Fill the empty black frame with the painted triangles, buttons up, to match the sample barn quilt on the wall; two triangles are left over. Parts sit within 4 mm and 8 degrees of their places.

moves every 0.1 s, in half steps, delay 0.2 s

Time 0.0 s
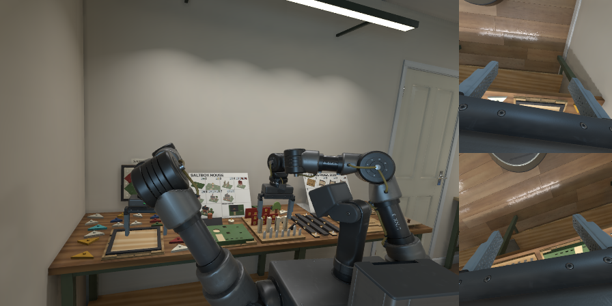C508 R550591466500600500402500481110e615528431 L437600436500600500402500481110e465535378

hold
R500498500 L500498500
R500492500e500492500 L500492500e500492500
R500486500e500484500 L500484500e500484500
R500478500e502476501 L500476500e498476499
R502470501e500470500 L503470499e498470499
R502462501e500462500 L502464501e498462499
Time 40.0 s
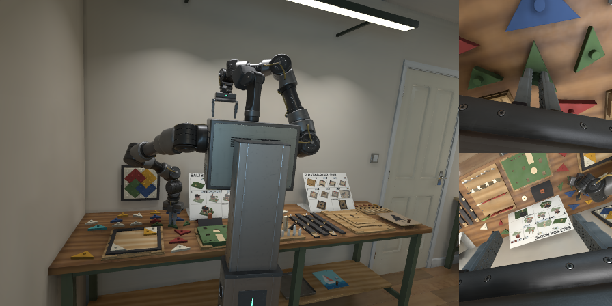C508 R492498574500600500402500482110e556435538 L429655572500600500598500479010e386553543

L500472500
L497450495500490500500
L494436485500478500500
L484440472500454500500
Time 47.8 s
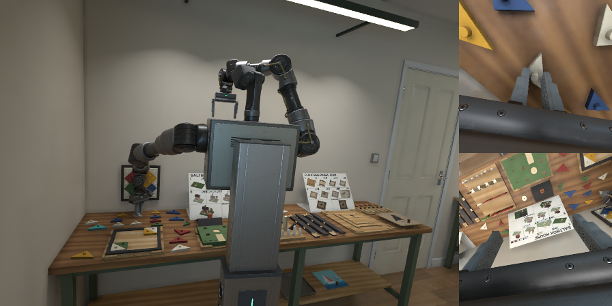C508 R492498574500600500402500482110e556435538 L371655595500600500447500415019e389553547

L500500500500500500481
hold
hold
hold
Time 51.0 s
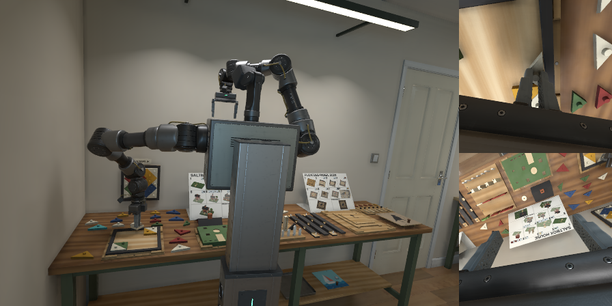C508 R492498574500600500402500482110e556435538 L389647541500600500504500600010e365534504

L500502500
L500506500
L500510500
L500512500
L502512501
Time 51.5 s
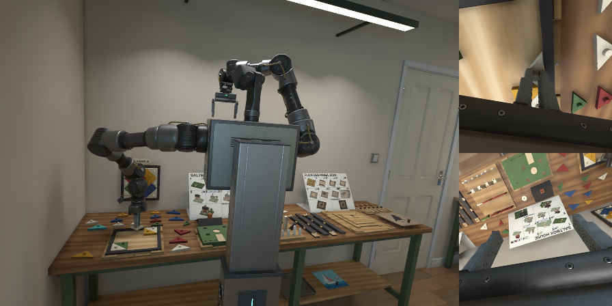C508 R492498574500600500402500482110e556435538 L389649541500600500504500600010e365535505

L501512503
L501512503
L501510503
L501506503
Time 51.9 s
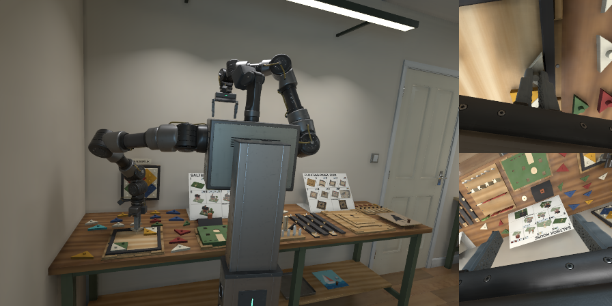C508 R492498574500600500402500482110e556435538 L389651542500600500504500600010e365536506

hold
L500502500
hold
L500500500
hold
L500500500500500500510
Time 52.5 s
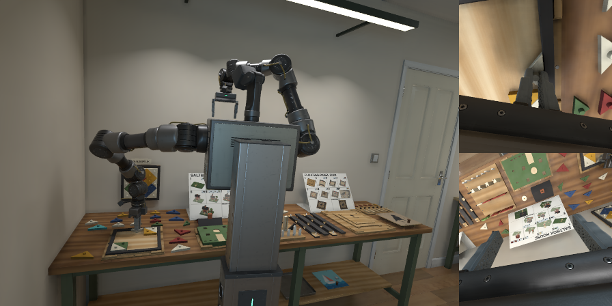C508 R492498574500600500402500482110e556435538 L389652542500600500504500600010e365537507

L500500500500500500509
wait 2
L500498500
L500484500
L499468502500498500500
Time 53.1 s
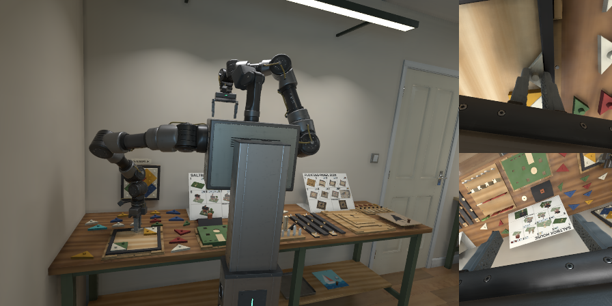C508 R492498574500600500402500482110e556435538 L389652542500600500504500600019e365537507

L492464512500488500500
L481472525501474498500
L461480548501452496500
L444486568500432494500
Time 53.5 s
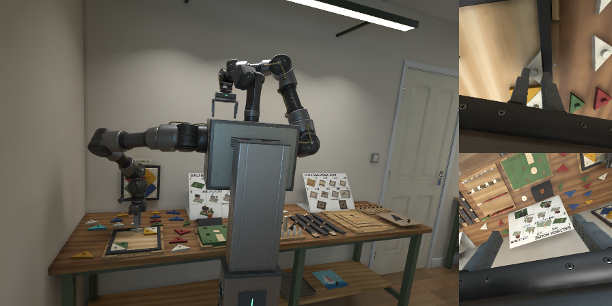C508 R492498574500600500402500482110e556435538 L388646543500600500499500600019e365534505

L428488590503412492500
L421492598503404492500
L417494603504398493500e516510558
L417498603506398496500e521514568
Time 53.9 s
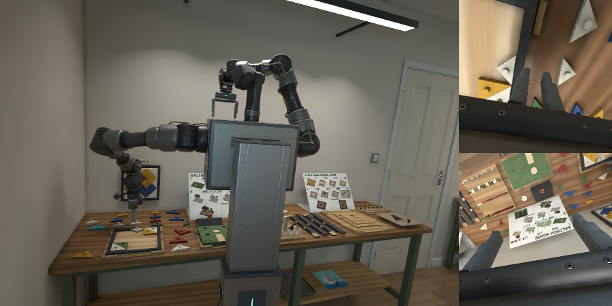C508 R492498574500600500402500482110e556435538 L377644557504600502452500588019e366535511

L414502604507398498500
L415508602509400499500
L425510591509410499500
L437512576506424500500
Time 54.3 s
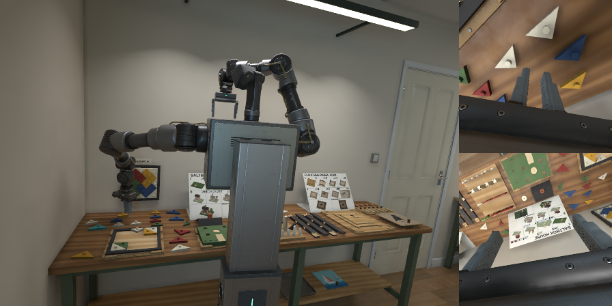C508 R492498574500600500402500482110e556435539 L360643578504600509407500537019e371539525

L454512554504446501500
L472516533503466503500
L487530515501484503500
L494544504
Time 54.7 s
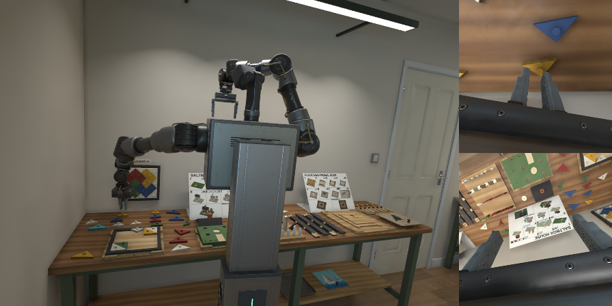C508 R492498574500600500402500482110e556435539 L349646591500599513400501491019e380546537

L498544499
L500534500
L499518502
hold
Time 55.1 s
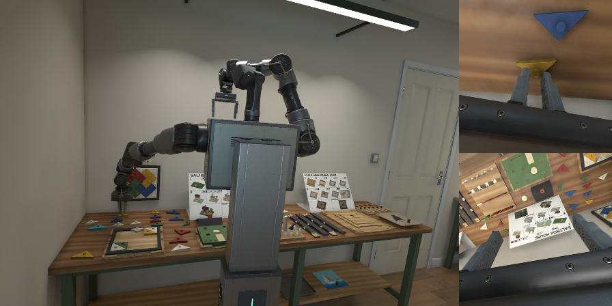C508 R492498574500600500402500482110e556435539 L347653592499599513401500486019e386554543

hold
hold
hold
L500500500500500500481
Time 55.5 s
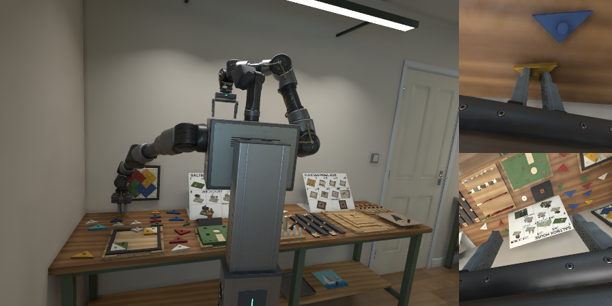C508 R492498574500600500402500482110e556435539 L347655592498599513401500486019e387555544

hold
hold
hold
hold
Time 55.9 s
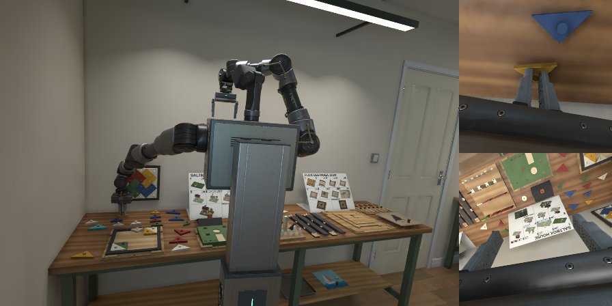C508 R492498574500600500402500482110e556435539 L347655592498599513401500486010e387555544

hold
L500490500
L500476500
L503454497500508500500
L508438490500520500500
L516436484500540500500
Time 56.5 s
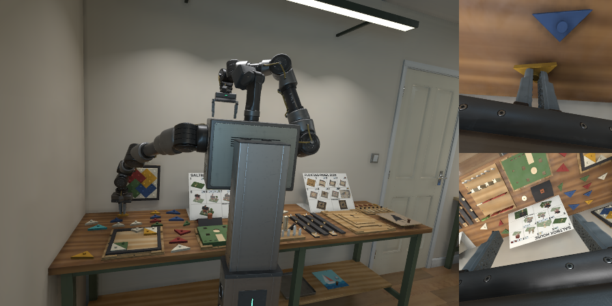C508 R492498574500600500402500482110e556435539 L347652592498599513401500486010e383551541

L525456475500564500500
L535478465501584498500e467458459
L539490458501598498500
L542492457498606499500
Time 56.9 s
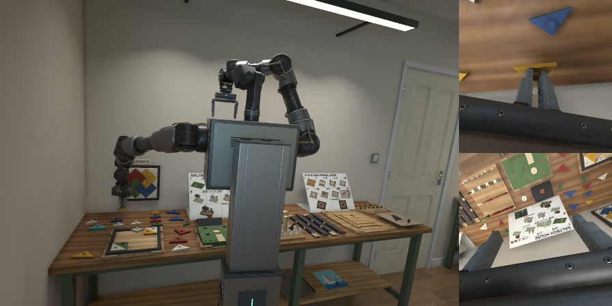C508 R492498574500600500402500482110e556435539 L351642589502599514402499518010e375541531

L542494455498610499500
L542494455498612499500
L541494455500610500500
L541494455500608500500
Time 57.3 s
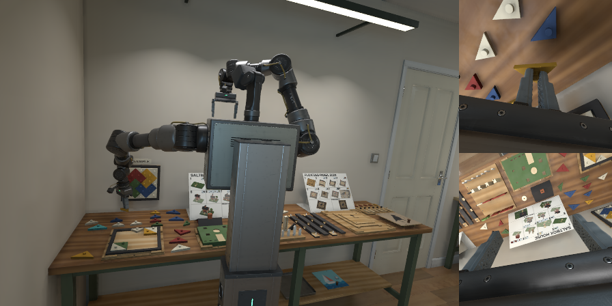C508 R492498574500600500402500482110e556435539 L359641580511599508438500578010e371535527

L539496452500608500500
L539496454498610499500
L536498455498612499500e498490493
L536498455500612500500e494496492
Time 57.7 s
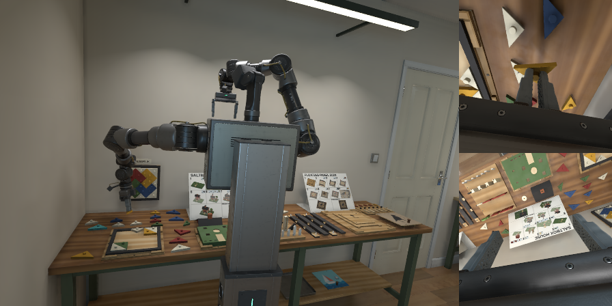C508 R492498574500600500402500482110e556435539 L367640571513599499507500600010e370531525

L537500453500610500500e493500483
L536498455500610500500
L536500455498610499500e496502488
L535500457498612499500
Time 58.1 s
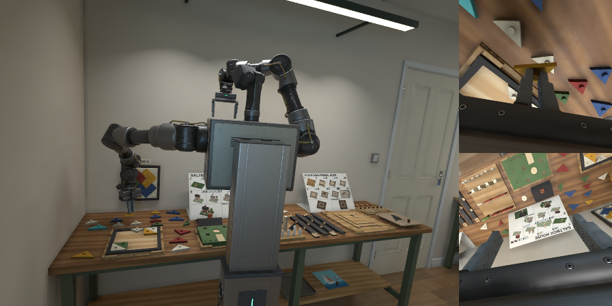C508 R492498574500600500402500482110e556435538 L374640563509599490573500568010e369530522

L535504457500610500500e495508484
L535504459500610500500e493506477
L535504457500606500500e494504481
L535504459501608498500e496496488
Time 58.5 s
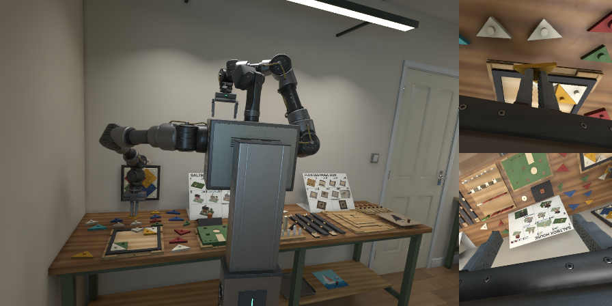C508 R492498574500600500402500482110e556435539 L380640554499599486600501499010e368531519

L534504461499610497500e494508479
L534504461498612499500
L537506460500610500500
L535506463500602500500
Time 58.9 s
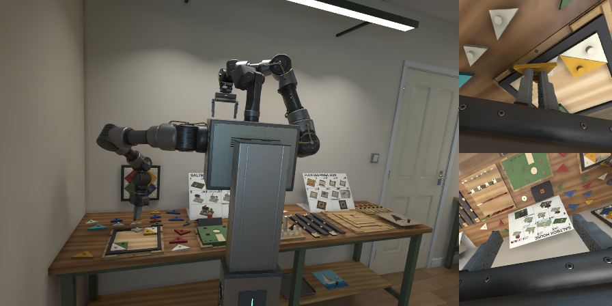C508 R492498574500600500402500482110e556435538 L387641546491599490573500432010e367532515

L532506468500590500500
L525508477501570498500
L516514482501546498500
L508518490500524500500
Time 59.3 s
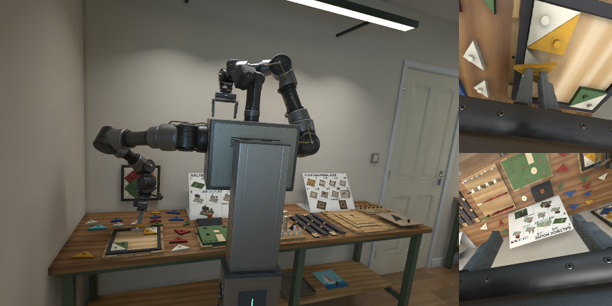C508 R492498574500600500402500482110e556435539 L394642539486599498515500401010e366533511

L503524497500510500500
L502520501
L500512500
hold
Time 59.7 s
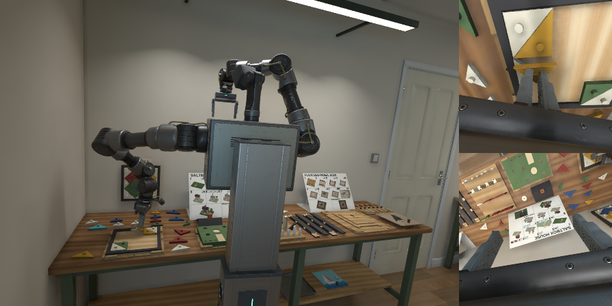C508 R492498574500600500402500482110e556435539 L395646538487599500499500400010e366536511

hold
hold
L502502501
L501506503500502500500
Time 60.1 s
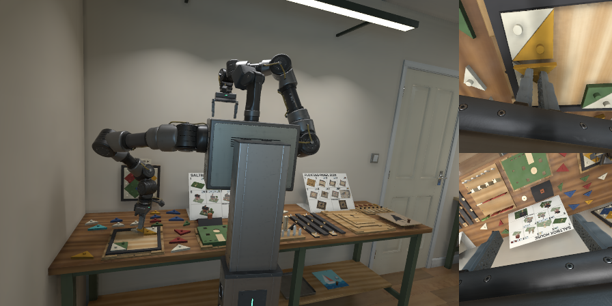C508 R492498574500600500402500482110e556435539 L395647538487599500499500400010e366536511

L501510503
L500512500
L500512500
L499510502
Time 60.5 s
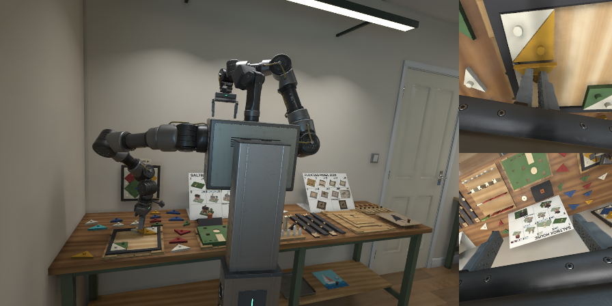C508 R492498574500600500402500482110e556435539 L395648538487599500499500400010e367537512

L503510505
L502510507
hold
L499504502
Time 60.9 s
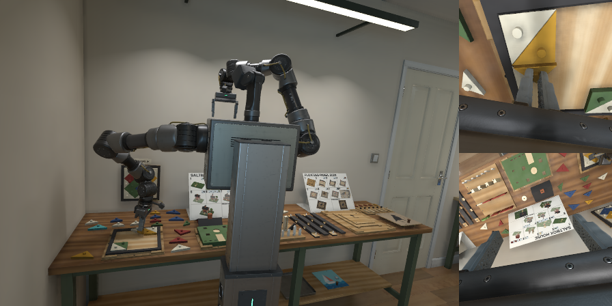C508 R492498574500600500402500482110e556435539 L395650539487599500499500400010e367538513

hold
hold
hold
hold
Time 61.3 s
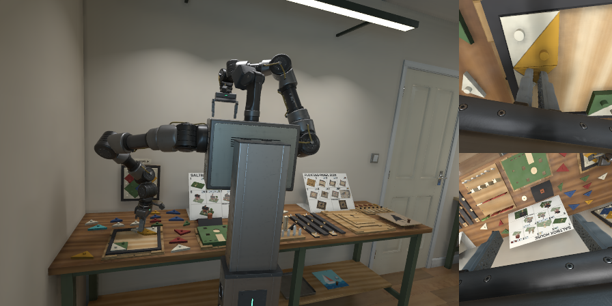C508 R492498574500600500402500482110e556435539 L395651539487599500499500400010e367538513

L502500501500500500510
hold
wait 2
L500490500
L500474500e498482499
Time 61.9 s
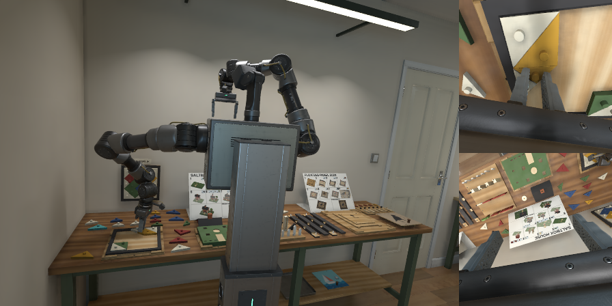C508 R492498574500600500402500482110e556435539 L395651539487599500499500400020e367539513

L494466494500494500500
L487470481500484500500
L470480458501464498500e484490434
L453484434501442496500
